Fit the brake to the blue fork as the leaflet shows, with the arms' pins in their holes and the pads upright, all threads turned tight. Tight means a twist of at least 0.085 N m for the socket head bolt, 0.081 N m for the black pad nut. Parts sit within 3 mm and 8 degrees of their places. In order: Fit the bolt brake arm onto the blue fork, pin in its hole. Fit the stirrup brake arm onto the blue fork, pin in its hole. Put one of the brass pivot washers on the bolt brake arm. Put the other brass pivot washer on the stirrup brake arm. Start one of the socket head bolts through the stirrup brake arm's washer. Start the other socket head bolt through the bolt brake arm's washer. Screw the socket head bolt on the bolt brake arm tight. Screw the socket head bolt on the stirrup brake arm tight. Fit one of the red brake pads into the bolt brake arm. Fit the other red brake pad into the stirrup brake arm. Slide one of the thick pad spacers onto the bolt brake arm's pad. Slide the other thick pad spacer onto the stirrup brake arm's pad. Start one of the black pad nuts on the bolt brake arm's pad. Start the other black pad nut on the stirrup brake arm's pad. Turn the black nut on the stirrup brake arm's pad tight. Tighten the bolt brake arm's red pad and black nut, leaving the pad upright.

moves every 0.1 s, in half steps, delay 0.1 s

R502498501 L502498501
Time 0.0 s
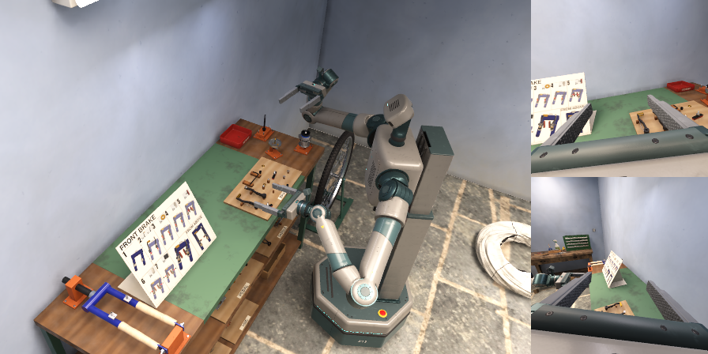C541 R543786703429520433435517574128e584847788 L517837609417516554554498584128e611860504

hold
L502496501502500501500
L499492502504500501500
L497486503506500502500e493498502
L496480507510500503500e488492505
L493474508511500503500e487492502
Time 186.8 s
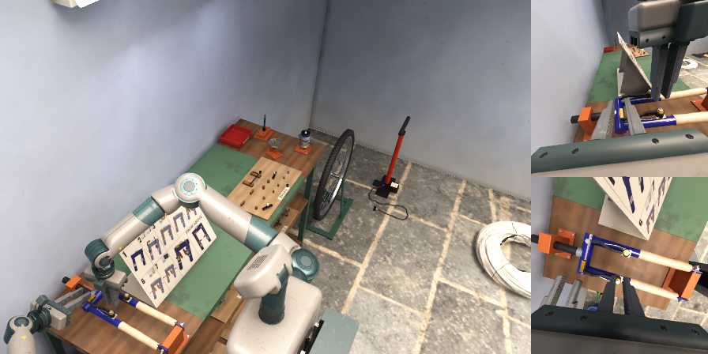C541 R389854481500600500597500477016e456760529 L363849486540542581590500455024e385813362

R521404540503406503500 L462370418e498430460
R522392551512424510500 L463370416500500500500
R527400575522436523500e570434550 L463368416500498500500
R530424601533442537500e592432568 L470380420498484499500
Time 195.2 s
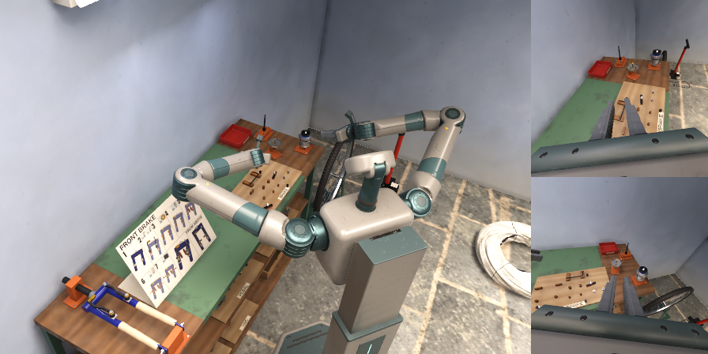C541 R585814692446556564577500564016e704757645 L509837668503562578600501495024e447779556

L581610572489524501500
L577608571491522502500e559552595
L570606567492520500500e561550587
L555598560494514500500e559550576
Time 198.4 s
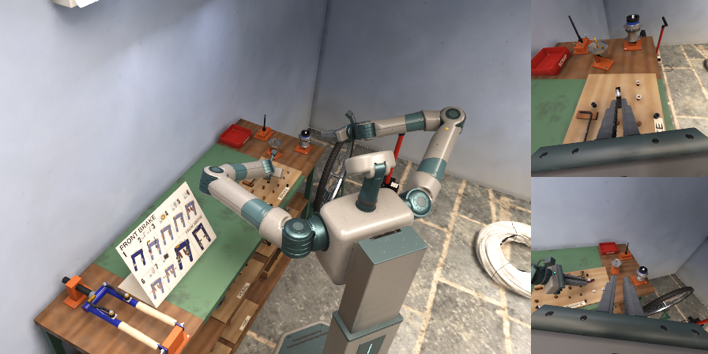C541 R585814692446555564577500564016e704758645 L530878692519569570596500474011e466801585

L429420418509480498500e434476420
L418422411509476498500e430482406
L415424408511476499500e434484401
L414420409511474499500e439484398
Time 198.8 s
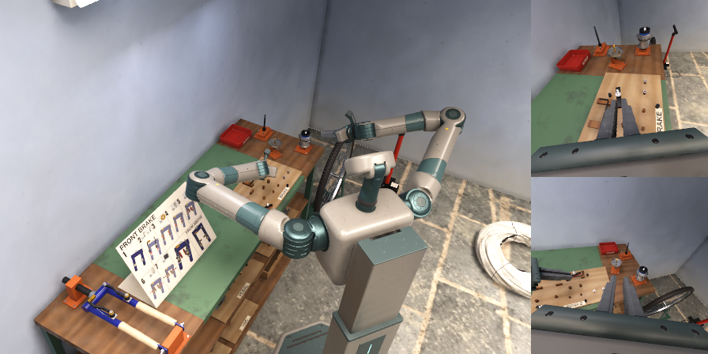C541 R585814692446556564577500564016e704758645 L518864678511565575599501485011e455797571

L415424408511474499500e444488395
L414424409513474500500e450482395
L420428413511476499500
L428434422511478499500
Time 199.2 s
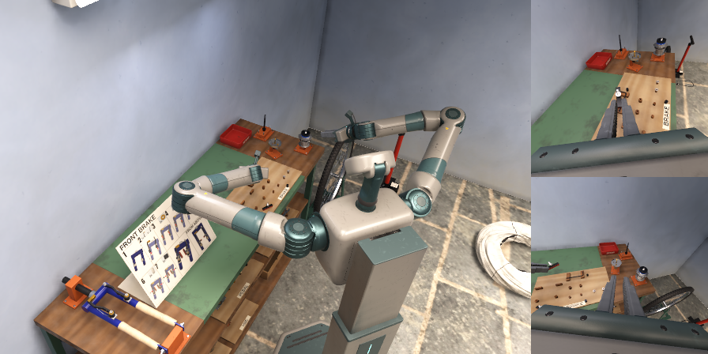C541 R585814692446556564577500564016e704757645 L503851663499560580600501500011e445794553

L442446435507482498500
L456460451506486500500
L471474470
L486486485502496501500
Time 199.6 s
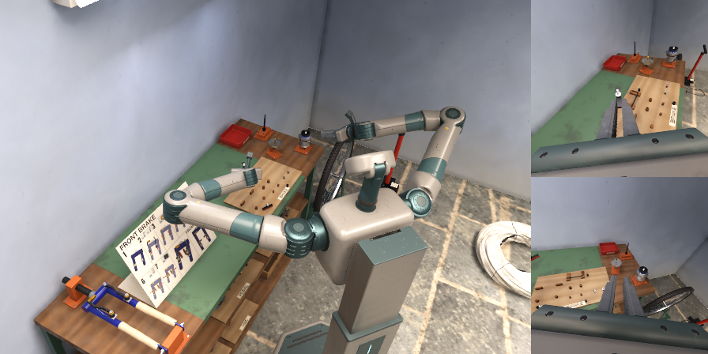C541 R585814692446555564577500564016e704757645 L494842652492556582599500510011e440792539

hold
hold
hold
R500500487493490502500 L529492494498508491500
R496502478486478506500 L559486491495518482500e501484498
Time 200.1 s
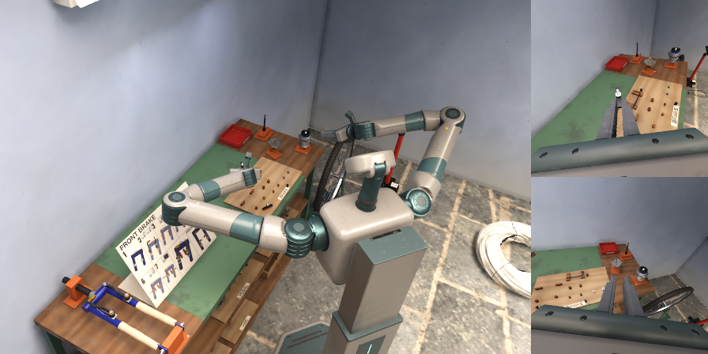C541 R585814692446556564577500564016e704757645 L492841651491556582599500511011e439791536

R493506469476466510500 L592478486492530470500e500476494
R493506462471458512500e546524480 L610474481490538464500e502470492
R493502460471456514503e540530485 L615472480489540461500e501472498
R493500462471458514500e533546495 L610470481490538464500e500472506
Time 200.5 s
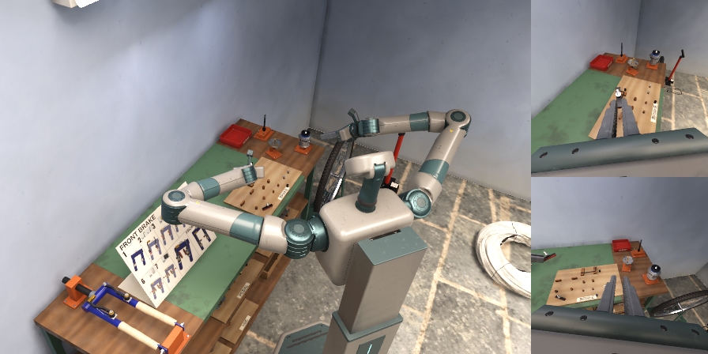C541 R584816688435560547565511575016e710759641 L505839650510559580599486498011e439788535

R492500464473462515500e524560505 L606472482490536464500e505476512
R492500464473462513500e517580513 L604472481490536464500e507474519
R494502458473460513500e509594519 L607472478490538464500
R496502457471456514503e497590522 L609468477490538464500e509486532
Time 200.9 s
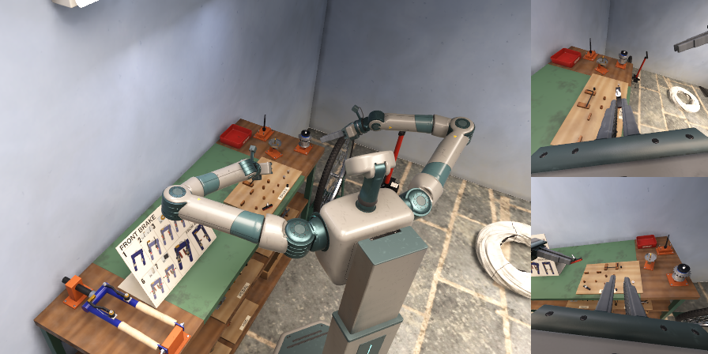C541 R583816682422560520544529585019e715768641 L523834646540559571591465478011e440784536

R497500453470454516500 L614464476491540462500e509526540
R497498453468452515500 L616462476489540459500e510564549
R496496451468452515500 L619462473490542457500e512592556
R497496449466448517500 L622460470489544455500
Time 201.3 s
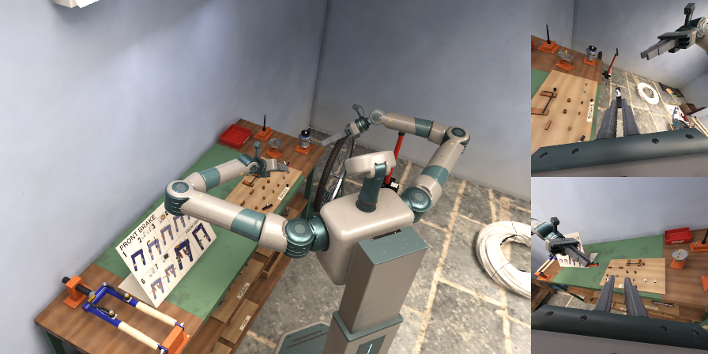C541 R582817675417554489519547586022e715782645 L542829643566551555574444462011e441785543

R498494445463444518503 L616458470490542457500
R501496442461442519500 L596464473492536464500
R500496439459442519500 L567472478495526474500
R495498434461444518500 L536484486496514484500
